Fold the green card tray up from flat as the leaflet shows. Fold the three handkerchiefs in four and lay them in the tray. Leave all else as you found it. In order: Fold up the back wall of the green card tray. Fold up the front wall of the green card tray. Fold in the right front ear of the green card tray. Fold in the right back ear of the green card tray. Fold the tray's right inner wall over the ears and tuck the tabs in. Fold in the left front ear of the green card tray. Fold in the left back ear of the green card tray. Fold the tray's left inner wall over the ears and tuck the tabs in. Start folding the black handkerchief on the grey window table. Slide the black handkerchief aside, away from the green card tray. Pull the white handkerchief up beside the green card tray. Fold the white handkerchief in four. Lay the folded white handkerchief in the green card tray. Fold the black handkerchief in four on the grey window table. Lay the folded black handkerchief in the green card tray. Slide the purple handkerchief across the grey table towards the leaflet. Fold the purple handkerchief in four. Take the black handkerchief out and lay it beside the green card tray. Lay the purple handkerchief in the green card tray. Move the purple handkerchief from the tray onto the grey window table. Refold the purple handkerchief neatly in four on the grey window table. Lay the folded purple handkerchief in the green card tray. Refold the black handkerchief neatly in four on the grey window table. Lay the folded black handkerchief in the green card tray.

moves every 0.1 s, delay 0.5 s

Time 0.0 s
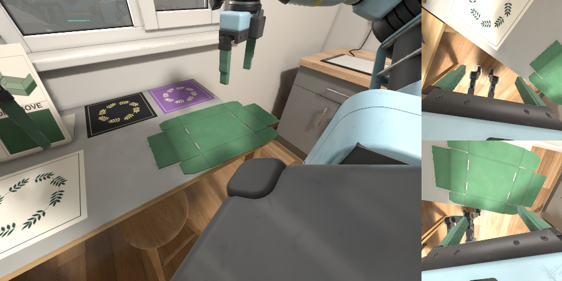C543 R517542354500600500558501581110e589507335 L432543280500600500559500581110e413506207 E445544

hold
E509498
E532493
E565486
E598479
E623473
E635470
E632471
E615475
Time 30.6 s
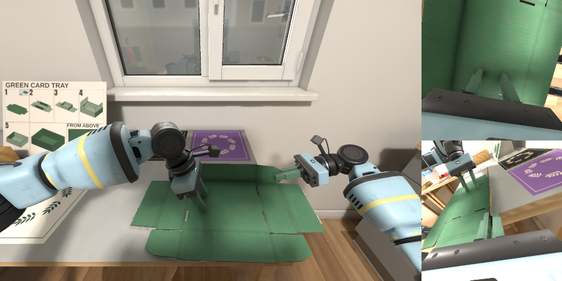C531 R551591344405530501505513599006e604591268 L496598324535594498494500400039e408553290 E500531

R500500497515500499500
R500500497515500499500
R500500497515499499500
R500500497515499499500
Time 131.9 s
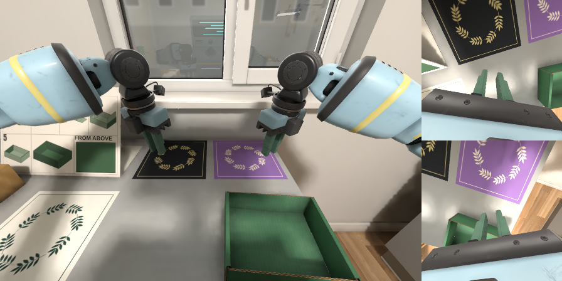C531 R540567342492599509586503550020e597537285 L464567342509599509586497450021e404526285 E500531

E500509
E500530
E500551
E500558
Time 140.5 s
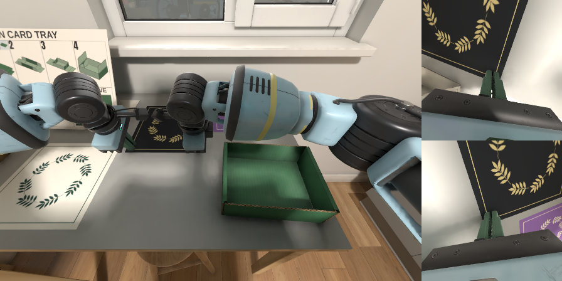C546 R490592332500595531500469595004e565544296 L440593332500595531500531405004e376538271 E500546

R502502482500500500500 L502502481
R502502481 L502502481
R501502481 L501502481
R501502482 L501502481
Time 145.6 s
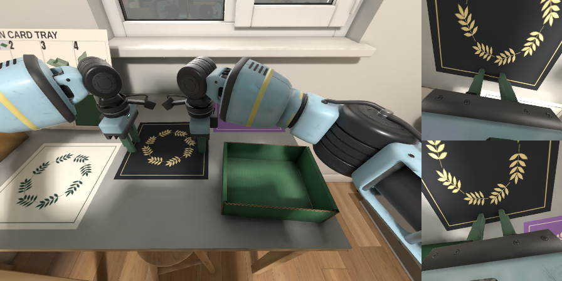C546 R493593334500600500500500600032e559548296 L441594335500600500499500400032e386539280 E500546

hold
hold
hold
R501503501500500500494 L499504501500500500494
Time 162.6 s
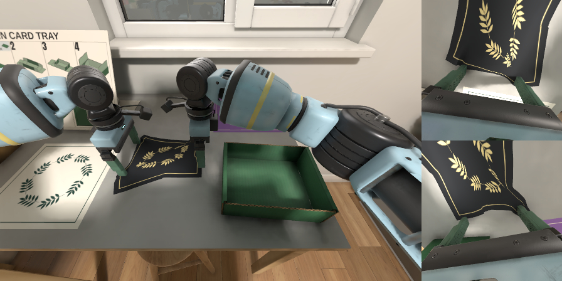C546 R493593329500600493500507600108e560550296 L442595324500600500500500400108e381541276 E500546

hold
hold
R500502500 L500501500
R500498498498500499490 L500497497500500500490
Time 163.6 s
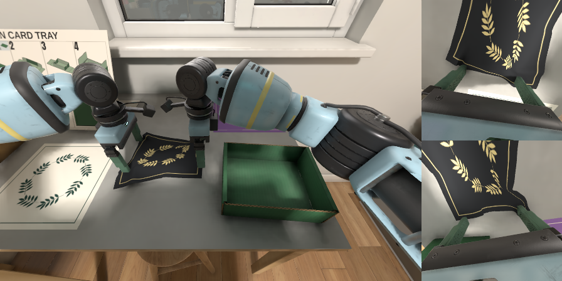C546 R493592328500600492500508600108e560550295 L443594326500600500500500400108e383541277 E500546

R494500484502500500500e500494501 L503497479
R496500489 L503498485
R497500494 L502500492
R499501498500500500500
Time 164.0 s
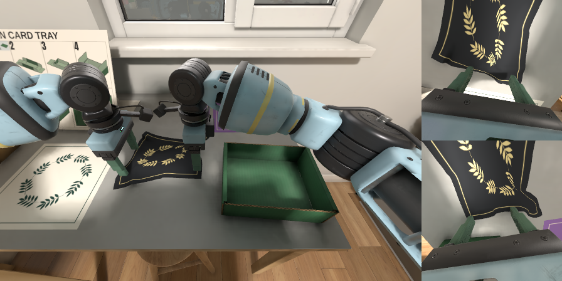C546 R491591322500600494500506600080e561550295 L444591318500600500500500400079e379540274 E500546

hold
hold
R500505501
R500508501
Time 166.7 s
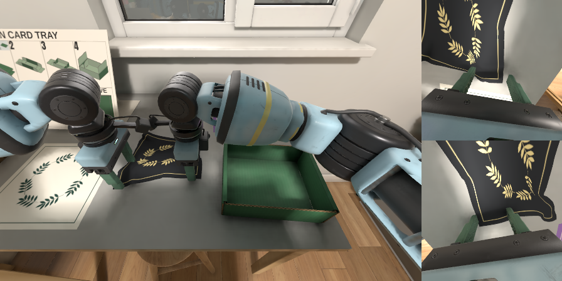C546 R487593314500600499501501600063e561551295 L446590307500600500500500400070e377538272 E500546

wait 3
R501503500500500500500
hold
R500504501499500499497
hold
R500504501500500500496
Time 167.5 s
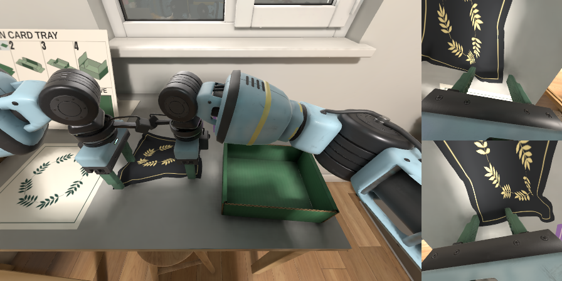C546 R487593315500600499501501600058e561551295 L446590307500600500500500400070e377539272 E500546

R501504502
R501504502499500500496
R500504503
R500504503500500499497
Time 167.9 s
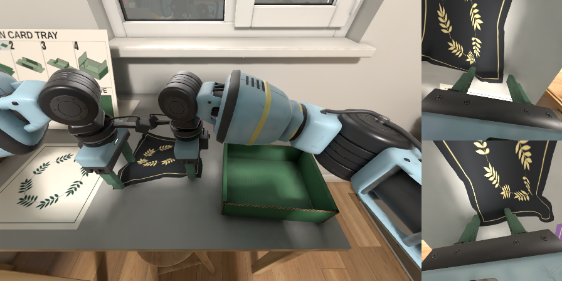C546 R487593315500600499501501600055e561551295 L446590307500600500500500400070e377539272 E500546

hold
R501504502500500500497
R501504503
R500504503499500500496
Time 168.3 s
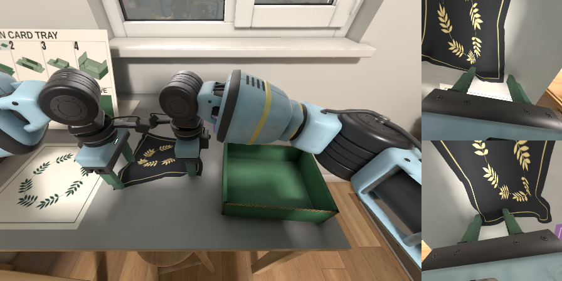C546 R487593316500600499501501600047e561551295 L446590307500600500500500400070e377539272 E500546

R500504503
R500504503500500499497
R500504503
R500504502500500500496
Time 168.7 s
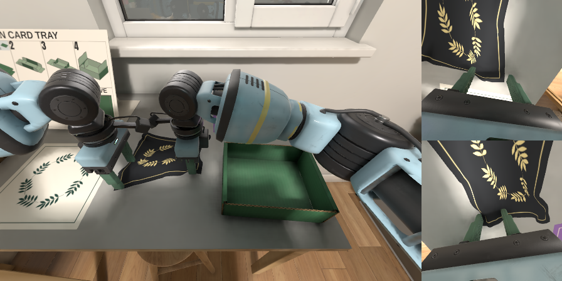C546 R487593316500600500501500600041e561550295 L446590307500600500500500400070e377538272 E500546

R501504503
hold
hold
hold
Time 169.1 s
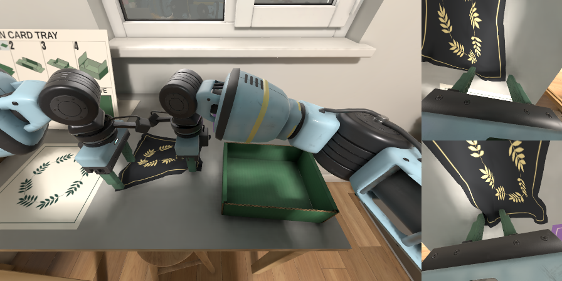C546 R487593317500600499501501600034e560550295 L446590307500600500500500400070e377538272 E500546

R500504502499501499497
hold
R501504502500500500497
R501504503
R501504503500500500497
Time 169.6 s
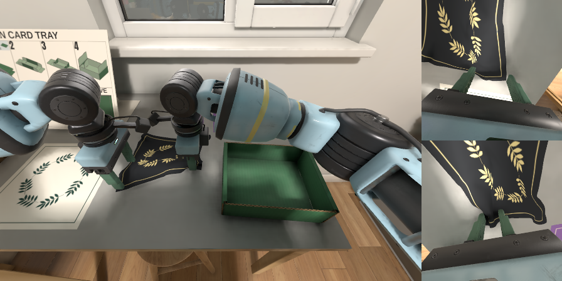C546 R487593318500600500500500600030e560550295 L446590307500600500500500400070e377538272 E500546

hold
R500504502499500499496
R500504503
R501504503500500500497
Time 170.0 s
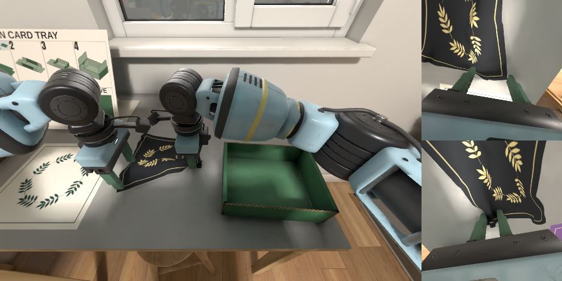C546 R487593318500600499501501600023e560550295 L446590307500600500500500400070e377538272 E500546

R501504503
R501504503500500500497
hold
R501504503500501499497
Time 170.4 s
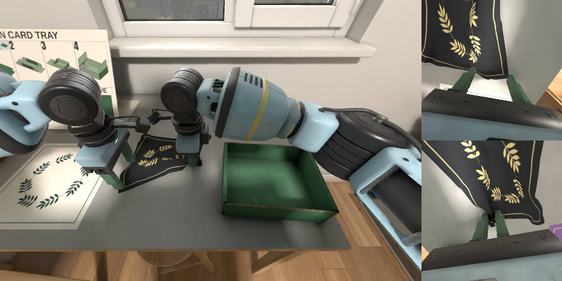C546 R487593319500600500501500600017e559550295 L446590307500600500500500400070e377538272 E500546

hold
R500504503
hold
R501504503500500500495
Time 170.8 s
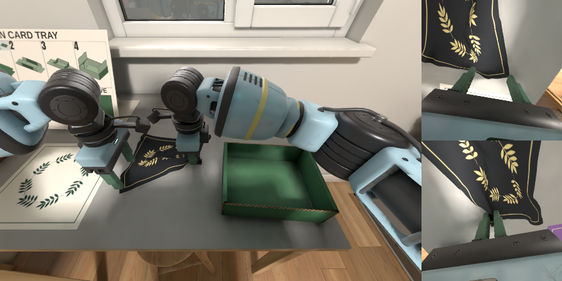C546 R487593320500600499500501600010e559550295 L446590307500600500500500400070e377538272 E500546

R501504503
R501504503
hold
hold
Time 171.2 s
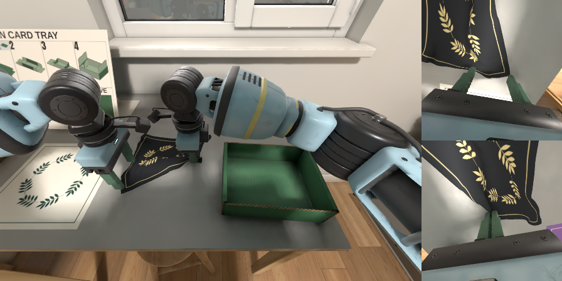C546 R487593321500600499501501600003e559550295 L446590307500600500500500400070e377539272 E500546

R500504502
hold
hold
hold
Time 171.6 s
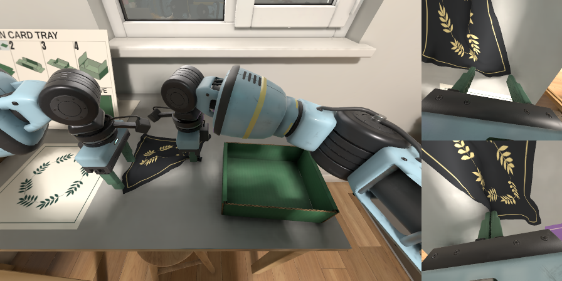C546 R487593322500600499501501600002e559550295 L446590307500600500500500400070e377539272 E500546

L500501497500500500492
L501501494500500500478
L502501491
L502501488501500500463
L502502487
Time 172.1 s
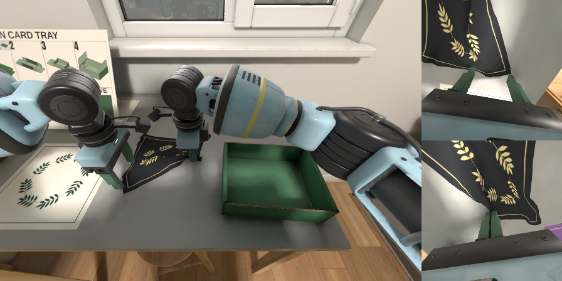C546 R487593322500600499501501600002e559550295 L446590307500600500500500400070e377539272 E500546

L502503487500500500460
L502505489500500500460
L502506491
L501507494
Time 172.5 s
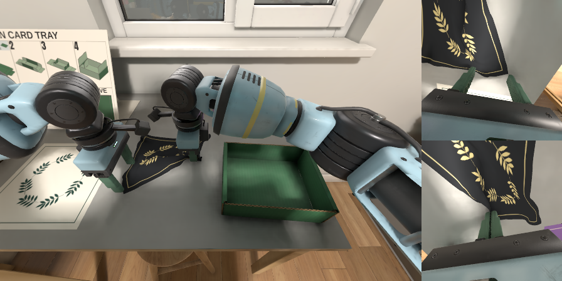C546 R487593322500600499501501600002e559550295 L446590305500600500500500400070e376539271 E500546

L500507498
L500505500
hold
hold
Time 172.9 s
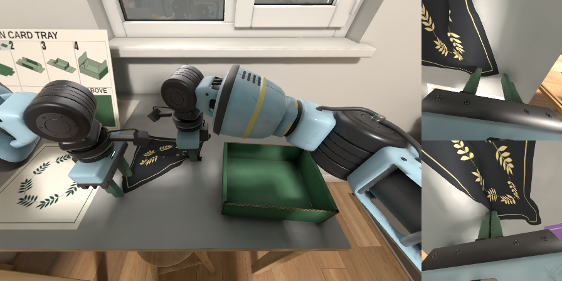C546 R487593322500600499501501600002e559550295 L447591299500600501500501400037e375539270 E500546

hold
L499502500
L499503500
L500504501
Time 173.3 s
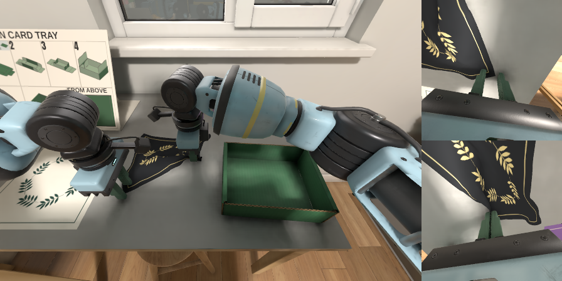C546 R487593322500600499501501600002e559550295 L447594297500600501500501400026e375541270 E500546

L500504501
hold
hold
hold
L500504501499500500496
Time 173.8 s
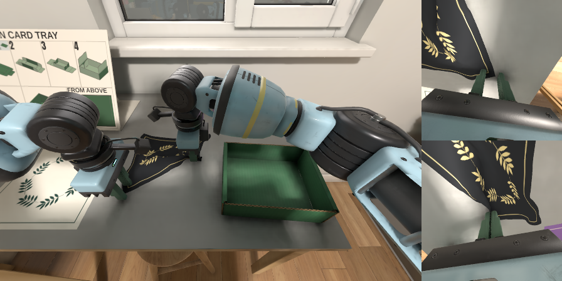C546 R487593322500600500501500600002e559550296 L447594297500600501500501400026e374541270 E500546

hold
L500503500499500500496
hold
L500504499500500500495
hold
L500504499499500500496
hold
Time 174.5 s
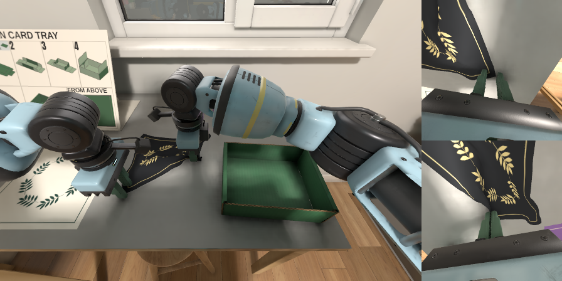C546 R487593322500600500501500600002e559550296 L447594298500600501500501400022e375541270 E500546

L499504500499500500497
hold
L500504500499500500497
hold
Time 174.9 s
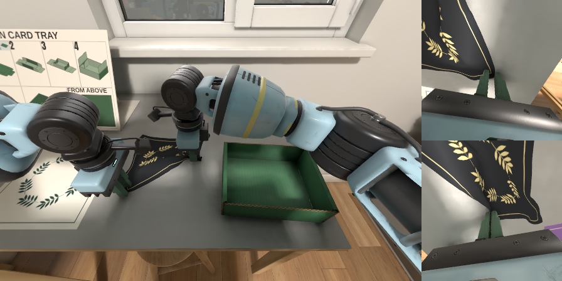C546 R487593322500600499501501600002e558550296 L447594298500600502500502400014e374541270 E500546

hold
hold
hold
L499503500
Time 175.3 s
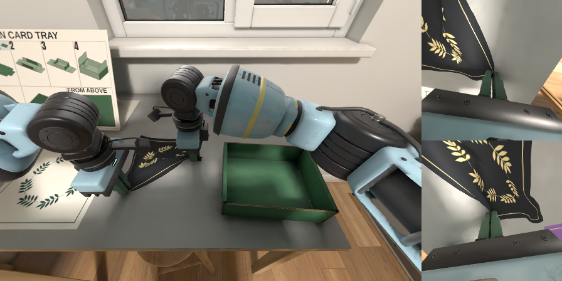C546 R487593322500600500501500600002e558550296 L447594298500600502500502400005e374541270 E500546

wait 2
R501503501
R501501501 L500501500
R501499501 L499499500
R500497501 L499496500
R500495500 L500494501
R500495499 L500494502
R501495499 L499495502
R501495499 L499495502
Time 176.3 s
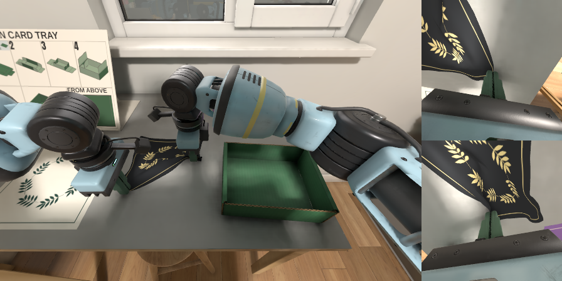C546 R487593322500600499501501600002e559550295 L447594297500600501500501400001e375541270 E500546

R501495499 L499495502
R501495499 L499495503
R500495498 L498495503
R500495498 L498495502
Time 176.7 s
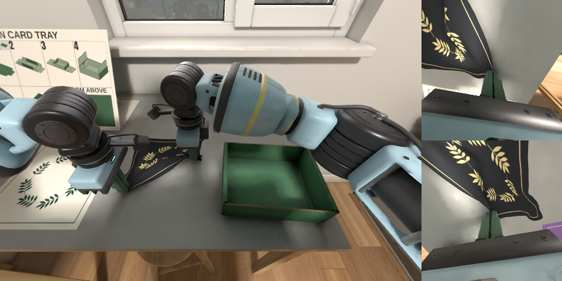C546 R487592322500600500501500600002e559549295 L447592298500600501500501400001e375540270 E500546

R500495499 L499495502
R501495499499500500500 L499496503
R501495499 L499496503
R501495499 L498496503
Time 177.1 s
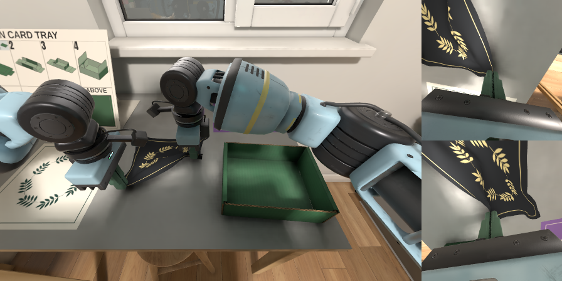C546 R488590322500600500501500600002e559548295 L447590298500600501500501400001e375539269 E500546

R501495499 L498495503
R501496498e501493501 L499495503
R501496498e501492501 L499495503
R501495499e502493500 L499496503
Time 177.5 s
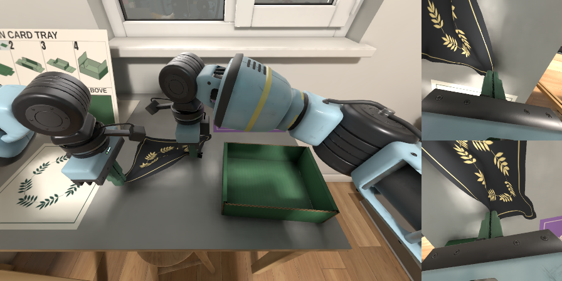C546 R488587321500600499501501600002e559547296 L446588300500600501500501400001e375538269 E500546

R500495499e501494500 L498495503
R500496498e502494500 L498495503
R501495498e502494500 L498495503
R501494499e501495500 L499496503
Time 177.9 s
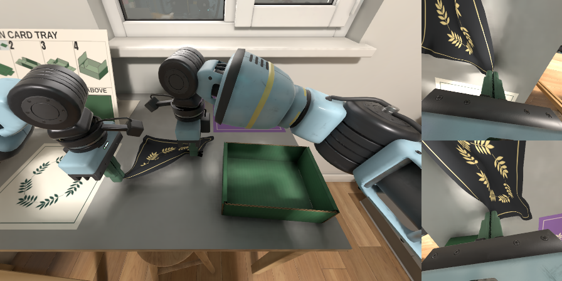C546 R488585320500600499501501600002e560545296 L445586301500600501500501400001e375538269 E500546

R501495499e501496500 L499496503
R500496499 L499496503
R500496498 L499495503
R501495498 L499495502
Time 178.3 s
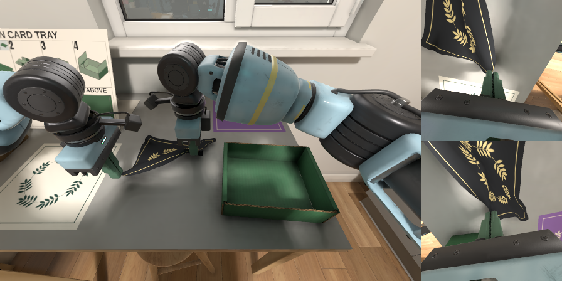C546 R489583319500600499501501600002e560542296 L445583302500600501500501400001e375537269 E500546

R501495499 L498495503
R501495499 L498496503
R501495498 L499496503
R501495498 L499495503
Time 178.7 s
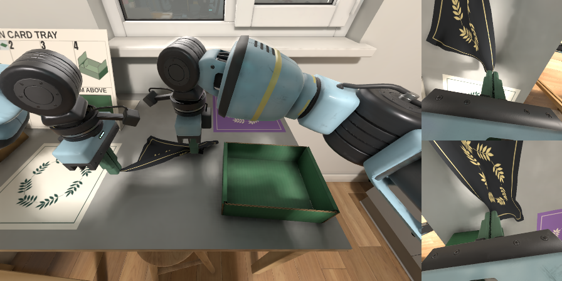C546 R489581319500600499501501600002e561540296 L444582304500600501500501400001e375536270 E500546

R501495499 L499495503
R501495499e501493500 L498495503499500500500
R501495499e501491500 L498495503
R501495499e500493500 L499495503
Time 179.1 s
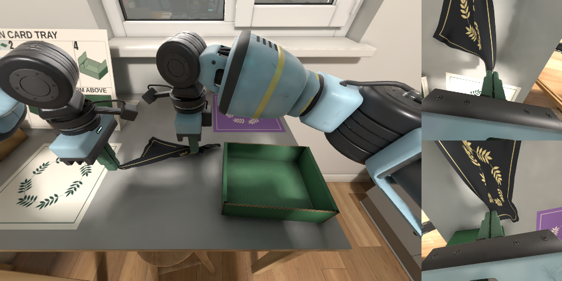C546 R489579318500600499501501600002e561539296 L443580305500600501500501400001e375535270 E500546

R501496498e500494500 L499496503
R501496498e502493499 L498496503
R501495499e502493499 L498495503
R500495499 L498495503
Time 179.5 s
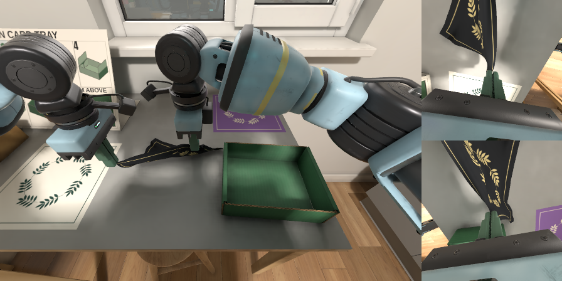C546 R490577318500600499501501600002e561538296 L443578306500600501500501400001e375535270 E500546

R500496499 L499496503
R500495498 L499496503
R501495498 L498495503
R501495499 L498495502
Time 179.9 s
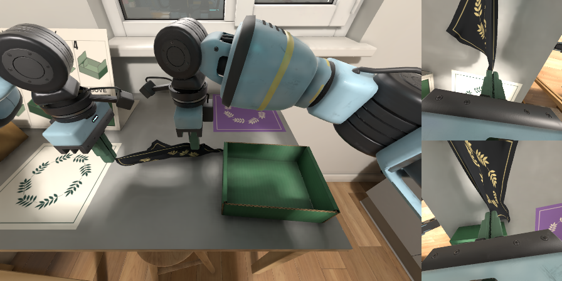C546 R490575317501600499501501600002e562535295 L442575308500600500500500400001e376534270 E500546

R501495499 L499495502
R501495498 L499496503
R501495498 L498496503
R501495499 L498495503
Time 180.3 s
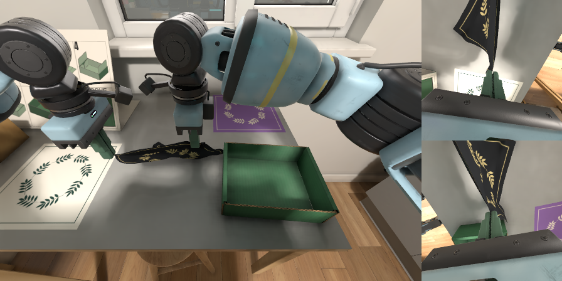C546 R490573316500600499501501600002e562533295 L442574309500600500500500400001e376533270 E500546

R501495499e502493499 L498495503
R501495499e501491499 L499495503
R501496498e501492499 L499495503
R500495498e500493499 L499495503
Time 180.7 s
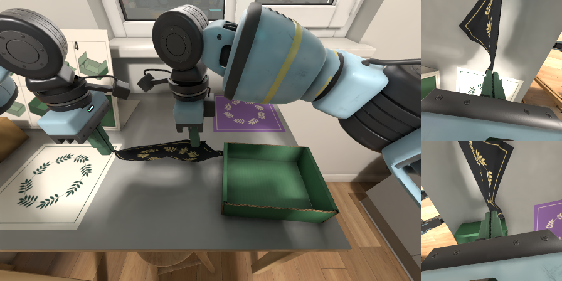C546 R491571316500600499501501600002e563532295 L441572310500600500500500400001e376532271 E500546

R500495499e501495499 L498496503
R501495499499500500500e501495499 L498496503e500496500
R501496499e501495499 L499496502e500495499
hold
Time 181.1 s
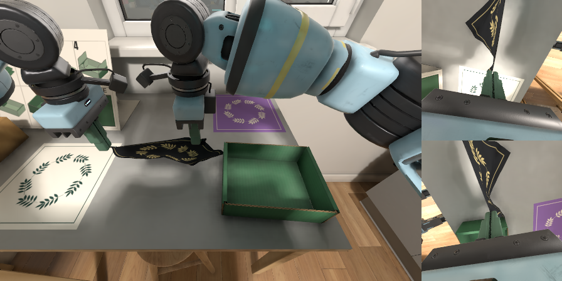C546 R491568315500600499501501600002e563529295 L440570311500600500500500400001e377532271 E500546

hold
hold
hold
hold
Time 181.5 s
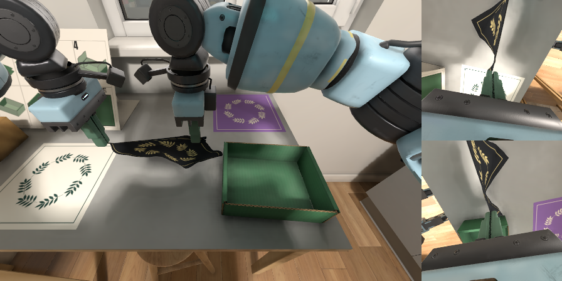C546 R491566314500600498501502600002e564527294 L440567313500600500500500400001e377530271 E500546

hold
hold
hold
hold
hold
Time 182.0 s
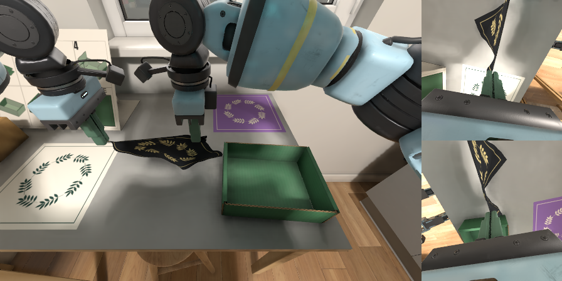C546 R491565314500600498501502600002e564526294 L440567313500600500500500400001e377530271 E500546

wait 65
L498500500
L496500500
L494500501
L494500500
L494500500
L494500500
L494500500
L494500500
L495500500
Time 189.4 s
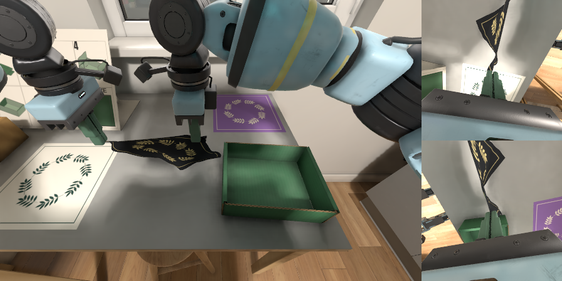C546 R491565314500600498501502600002e564526294 L438567313500600500500500400001e376530270 E500546

hold
hold
hold
hold
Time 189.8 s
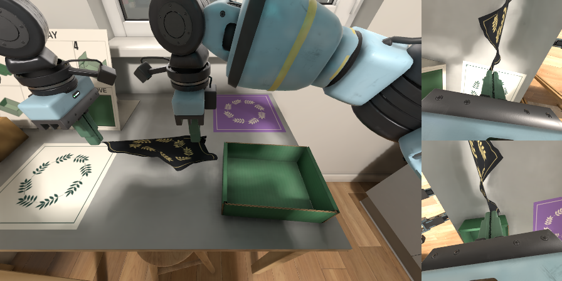C546 R491565314500600498501502600002e564526294 L436567313500600500500500400001e375530269 E500546

hold
hold
hold
hold
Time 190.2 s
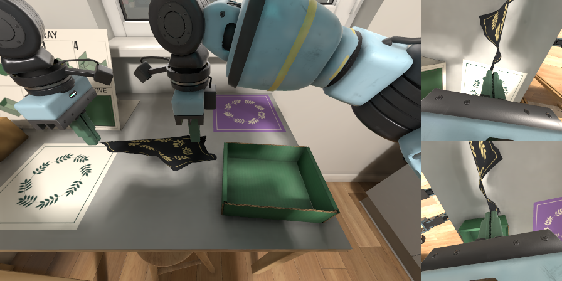C546 R491565314500600498501502600002e563526294 L435567313500600500500500400001e374530268 E500546

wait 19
R499495500 L504497500
R496489500 L509492501
R495481501 L513485502
R496476503e492480495 L514479503
R497473504e494474493 L511475504e512481506
R497473504e493478493 L507474504e509475501
R498473503 L504472505
R498473504 L502471506
R499473505 L501471506
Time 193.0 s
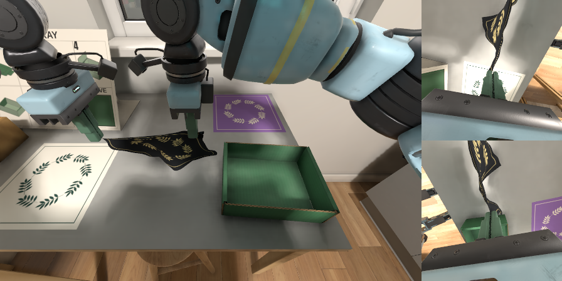C546 R490561314501600498501502600002e561524294 L438563313500600500500500400001e377529270 E500546

R499473505 L500471505
R499473504 L500471505
R499474504 L501472505e510485501
R500479504 L501477504e508487500
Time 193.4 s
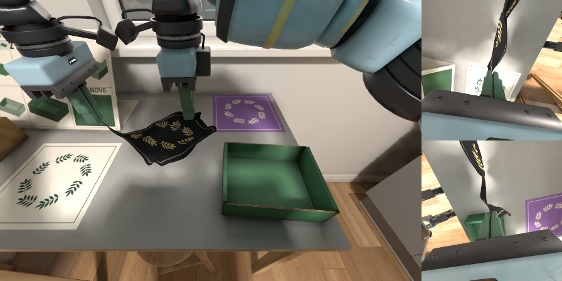C546 R489551316501600498501502600002e558515291 L441554315500600500500500400001e382520272 E500546

R500485502 L501483503e506491500
R500492501 L500492502
L500498501
hold
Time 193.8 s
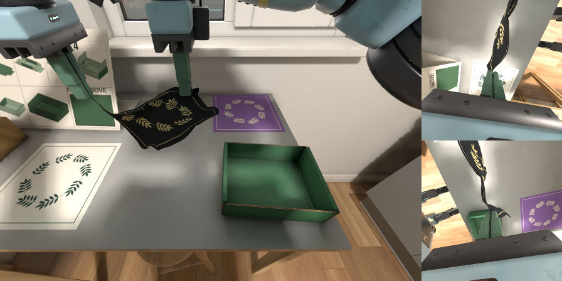C546 R488537318500600498501502600002e553509288 L442539318499600500500500400001e386515274 E500546

L500500500
hold
hold
hold
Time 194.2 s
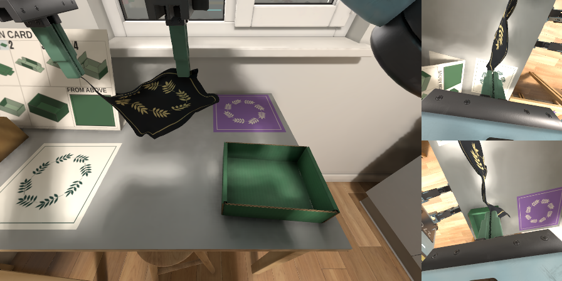C546 R488530319500600498501502600002e550506286 L442532319500600500500500400001e389510274 E500546

hold
hold
hold
hold
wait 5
